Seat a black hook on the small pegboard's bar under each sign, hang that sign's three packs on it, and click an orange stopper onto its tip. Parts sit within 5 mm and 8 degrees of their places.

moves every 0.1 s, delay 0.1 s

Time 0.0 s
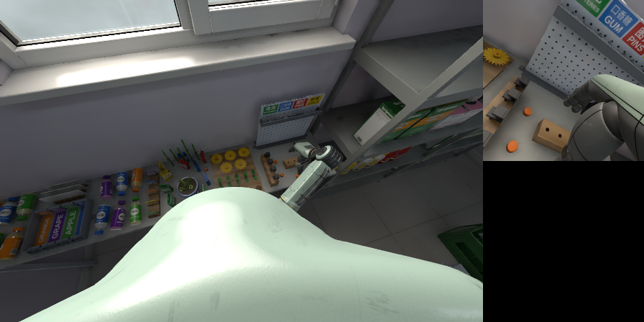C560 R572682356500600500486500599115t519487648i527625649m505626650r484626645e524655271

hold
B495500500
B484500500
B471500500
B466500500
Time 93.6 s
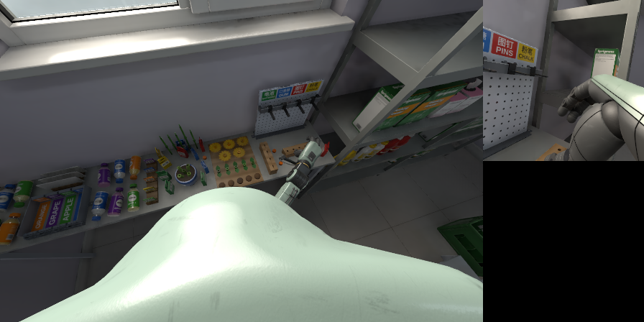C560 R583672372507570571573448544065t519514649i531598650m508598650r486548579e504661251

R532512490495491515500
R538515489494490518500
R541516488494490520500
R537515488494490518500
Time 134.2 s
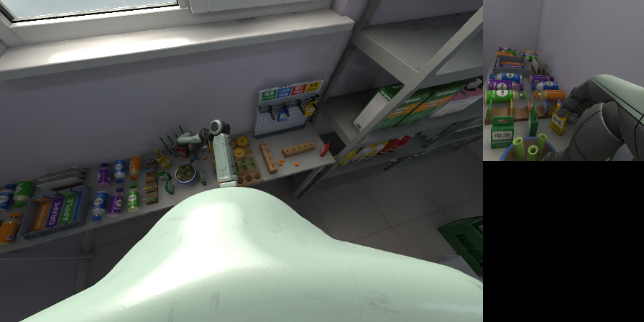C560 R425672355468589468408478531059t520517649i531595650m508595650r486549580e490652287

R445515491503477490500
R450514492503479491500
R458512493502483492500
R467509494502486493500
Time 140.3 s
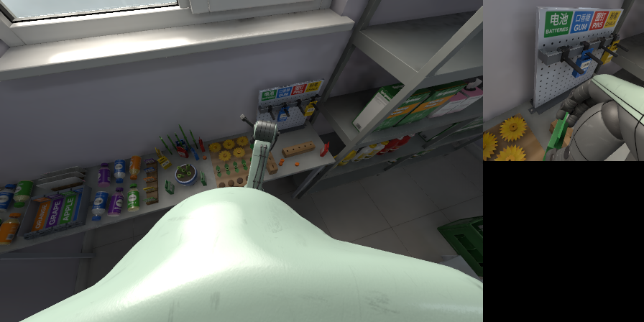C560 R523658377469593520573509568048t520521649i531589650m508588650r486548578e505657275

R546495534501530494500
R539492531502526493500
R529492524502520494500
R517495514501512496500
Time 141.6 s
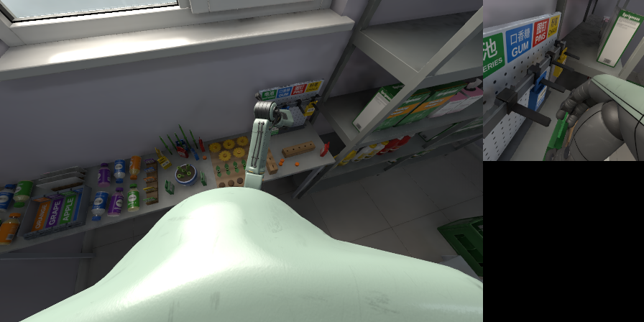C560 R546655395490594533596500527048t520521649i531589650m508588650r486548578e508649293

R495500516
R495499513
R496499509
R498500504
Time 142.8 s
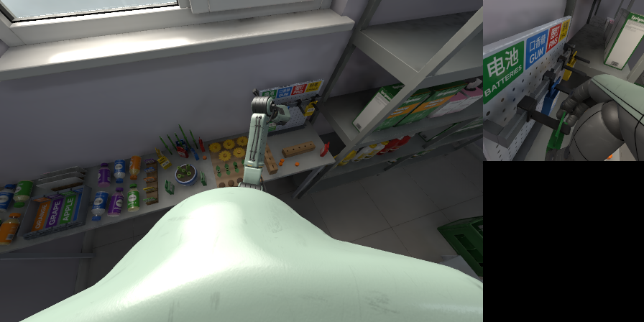C560 R543655402490594534596500528050t520521649i531590650m508589650r486548578e508647297

Rt500496500i500503500m500503500
Rt500496500i500505500m500505500
Rt500498500r500500501
hold
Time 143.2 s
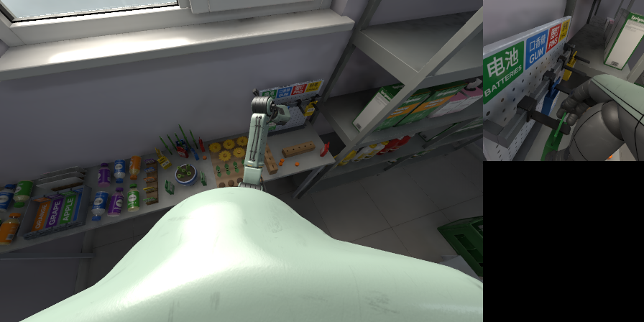C560 R543655402490594534596500528056t519518649i531593650m508592651r486548578e508647297

hold
R500496499m500500499
R501491497
R501485493
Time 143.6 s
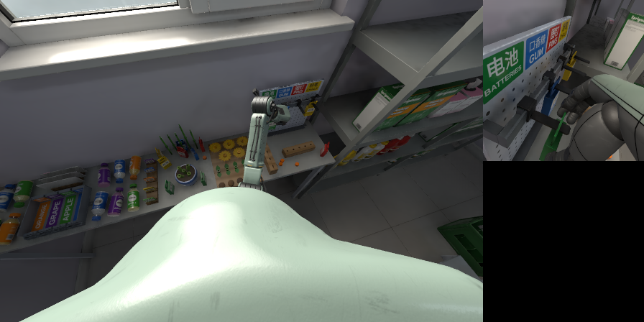C560 R543654402490594534596500528059t519517649i531595650m508595650r486548579e508647298

R499481489500498501500
R491483484501494502500
R482490480502490503500
R472501474503484505500
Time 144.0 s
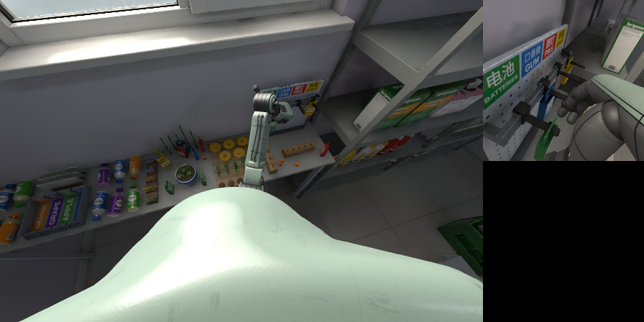C560 R542647397487593534595501532059t519517649i531595650m508595650r486548579e508647297

R463510470503480506500
R458516468504478507500
R455519468504476508500
R455520467504476508500
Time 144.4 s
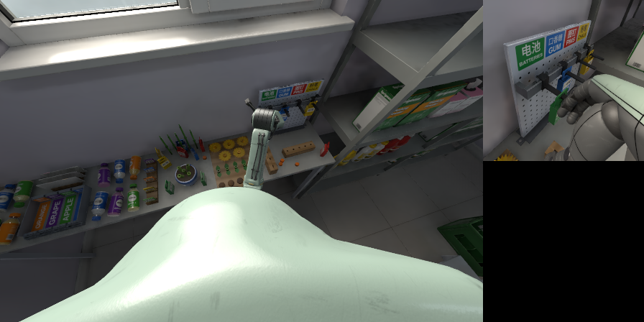C560 R526650385471590533582505557059t519517649i531595650m508595650r486548579e506655281

R455521468504476508500
R455524469504476509500
R456526470504476509500
R457527470504475509500
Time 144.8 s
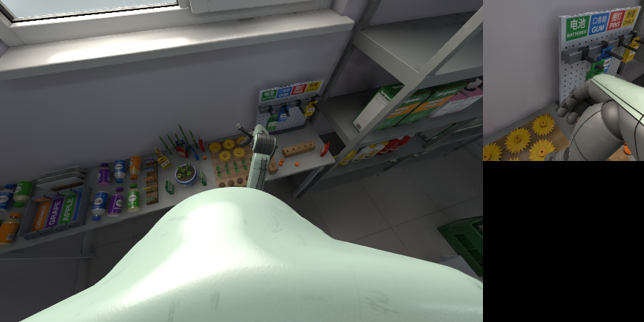C560 R505659371451584524555509583059t519517649i531595650m508595650r486548579e503660261

R457529471504476508500
R458531472505476508500
R458531472505476509500
R458531472504476509500
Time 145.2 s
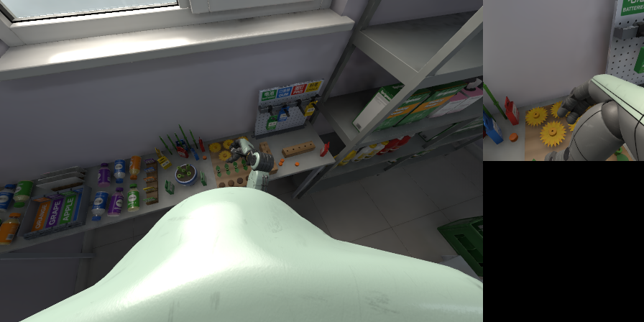C560 R485671357436576508521507598059t519517649i531595650m508595650r486548579e499662246

R459530473504477508500
R466526478503482506500
R476518484502487505500
R488510491501493503500
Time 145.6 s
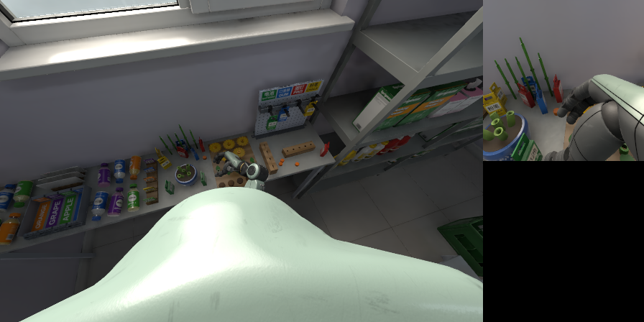C560 R470682346428569492490502600059t519517649i531595650m508595650r486548579e497662239

hold
hold
hold
R497503500t500499499i500501499m500502500
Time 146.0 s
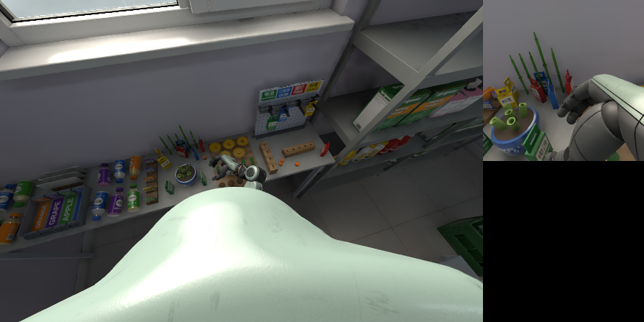C560 R465685343427567486481500598059t519517649i531595650m508595650r486548579e497661238

R493506499500499500500t500497499i500503499m500504500
R487511497500498500500i500503500m500503500
R484514496t500498500
R482516496500499500500
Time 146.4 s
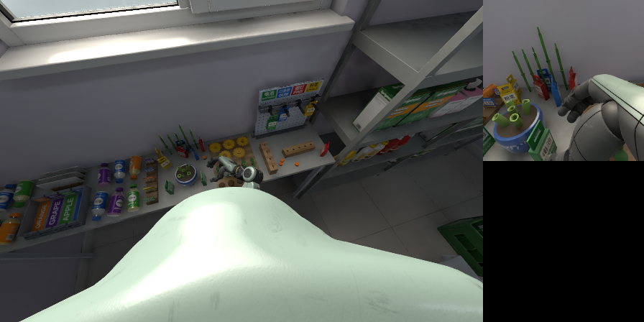C560 R461689342427567485480500598065t519514648i531598650m508598650r486548579e497661238

R482516496
R483516496
R485514496
R488511497
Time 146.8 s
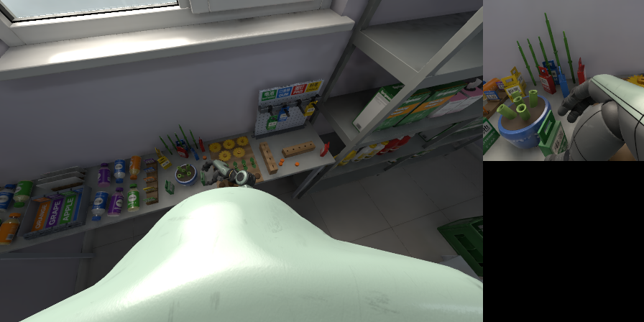C560 R453696340428567484479500598065t519514648i531598650m508598650r486548579e498661235

R492508499
R496504500
R499501500
hold
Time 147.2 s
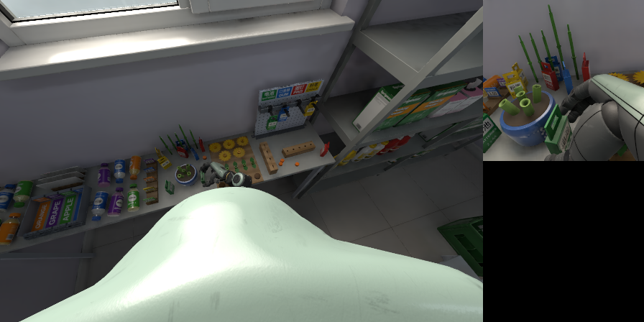C560 R450699340427567484479500598065t519514648i531598650m508598650r486548579e498661234

hold
Rt500502500i500498500m500499500
Rt500506500i500495500m500495500
hold
Rt500505500i500495500m500495500
Rt500504500i500495500m500495500
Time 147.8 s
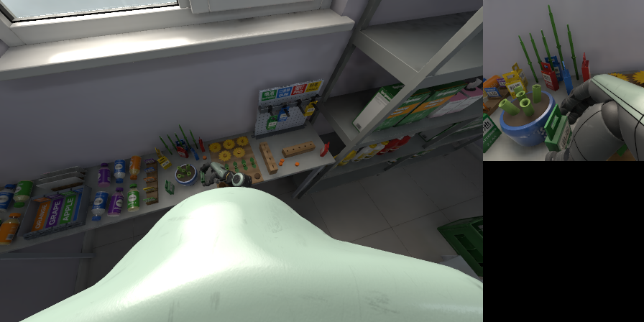C560 R450699340427567485479500598056t519519648i531594650m508594650r486548579e498661234

Ri500495500
Rt500499500i500499500m500501500
Rt500503500i499498500m500499500
Rt501509499i499496499m500496499r500501497
Rt501513498i499493499m500493499r500500496
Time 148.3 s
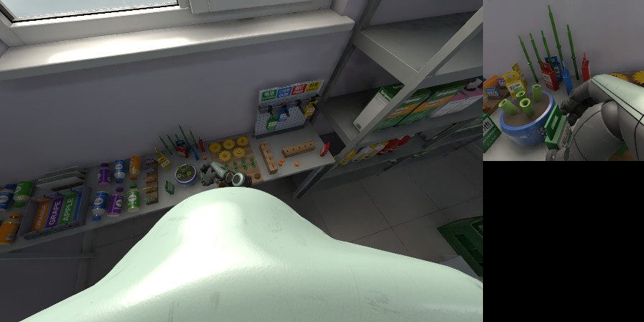C560 R450699340427567485479500598050t519521649i531590650m508591650r486548579e498661234

R500499500
R500495500t501511498i500493499m500494499r500500497
R501490501r500500497
R508484504499503500500t500509499m500495499r500500497
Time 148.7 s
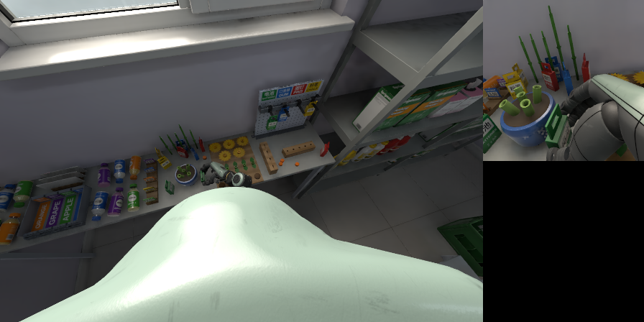C560 R450698340427567485479500598046t520524648i531589650m508588650r486548575e498661234

R517478508499508500500t500508499i499495499m500496499r500501497
R529476514500514500500t500507499m500497499r500501497
R539477519500518500500t501506500i500497500r500501497
R545477522500521500500t501505500m500498500r500501498
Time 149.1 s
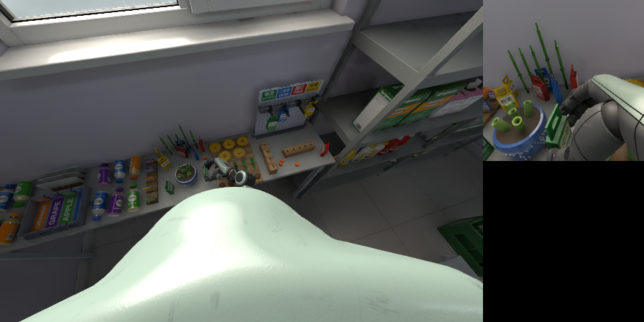C560 R458689344426567493491500600046t519523648i531588650m508588650r486549571e497661233

R547477524500522500500
R547478524500522500500t501504500i500498500m500499500r500501501
R547478524500522500500t500503499r500500502
R547479525500523499500r500499503
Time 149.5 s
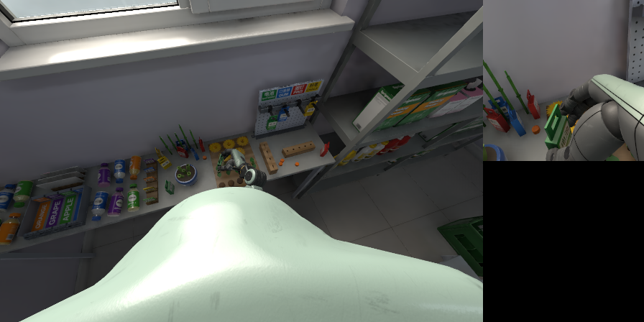C560 R478679355428567517523501597047t519523649i531588650m508589650r486550569e496661233

R548480525500523499500t500502500i499499500m500499500r500499503
R548482526500523499500t501502500r500499504
R548484526500523499500
R548485526500523499500
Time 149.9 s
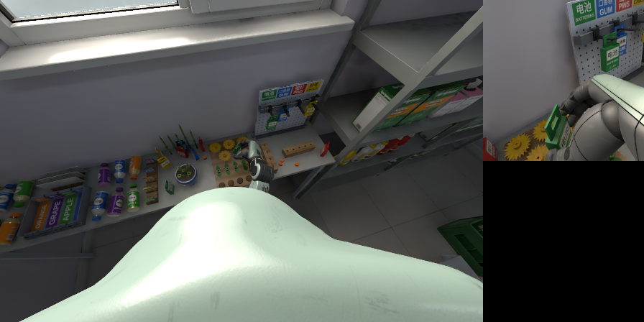C560 R497671365436567537551501586048t519522649i531589650m508589650r486549573e497662239

R548487527500523499500r500500501
R549489528500523500500t500502500r500500501
R549489528500523499500t500501500r500500502
R548489528500523499500
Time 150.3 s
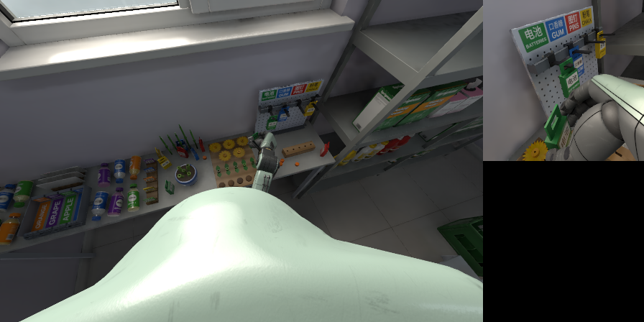C560 R519665378452567556577501564048t520522649i530589650m508589650r486549575e500662250

R546490527500523499500m500500499
R537492522500519499500
R526494515500513499500t500502500
R513497508500507499500t500505499i500498499m500499500r500500499
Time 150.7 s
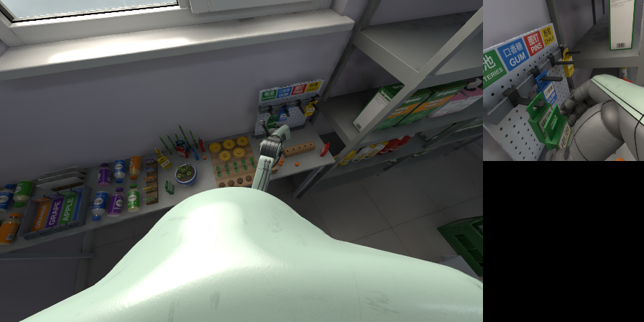C560 R542660390475567570594501533048t520521649i530589650m508589649r486549577e504660263

Rt501507499i500497499m500497500r500500497
Rt501506499
Rt501506499i500496499m500496499r500500497
R500500501m500497499r500501497
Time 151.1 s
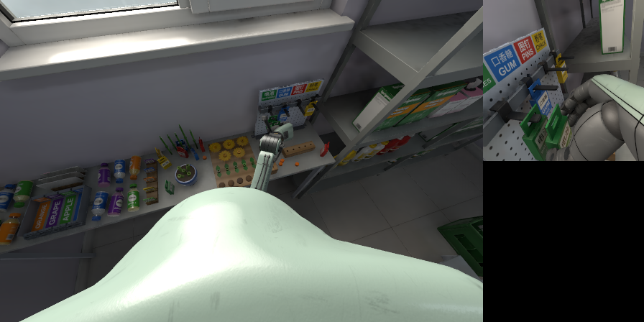C560 R546659393480567571596500527047t520523649i530589650m508589650r486549575e505659266

R500500503r500501497
R499499506t500507499i500497500r500501497
R497500511499500500500t500508499r500501497
R496500516i500496500m500497499r500501497
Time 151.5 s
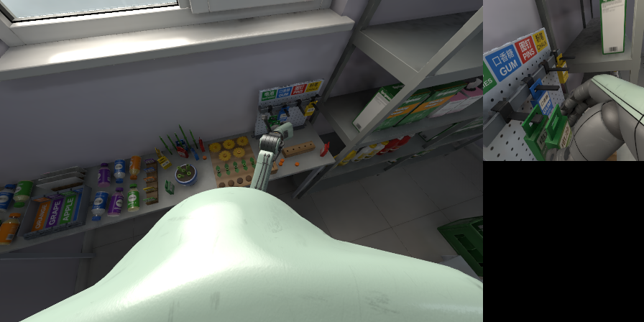C560 R546659394480567571596500527046t520523648i531588650m508588649r486550571e505659267

R495500520
R494500521t501506499
R494499518i500497500
R496499512t501505500m499498500r500500501
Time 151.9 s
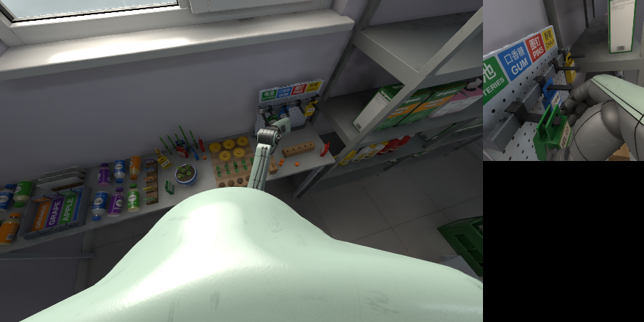C560 R543659402480568570596500527046t519523648i531588650m509588649r486551568e506657274

R498500506t501505500i500498500r500500502
Rt501504500r500499502
Rt501503500m500499500r500499502
Ri500499500r500499503
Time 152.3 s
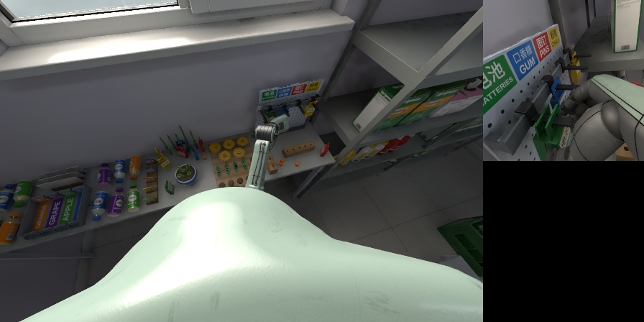C560 R542659406480568570596500527047t519522649i531588650m508588650r486551570e506656277

Rt500502500r500499503
Rt500502500m500499500
Rt500501500i500499500m500499500r500500499
Rt501500500i500500499m500501500r500501498
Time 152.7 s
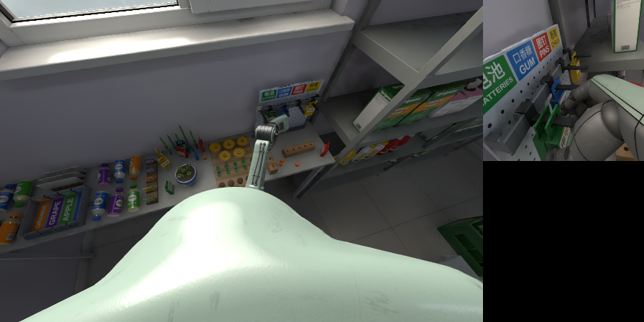C560 R542659406480568571596500527048t519522649i531589651m508589650r486549573e506656277

Rt500499500i500501500
Rm500501500
Rt500499500i500502500m500501500
R500500500499500501500t500497500i500503500m500503500
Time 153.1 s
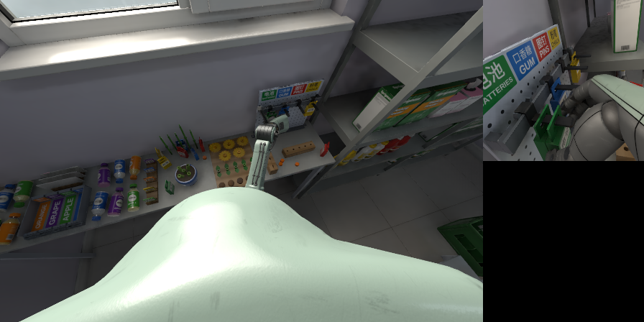C560 R542659406480568571596500527050t519521649i531590650m508590650r486550571e506656277

Rt500495500i500506500m500505500r500499502
R500500500500500500500t500497500r500498505
Ri500502500r500499506
Rr500499505
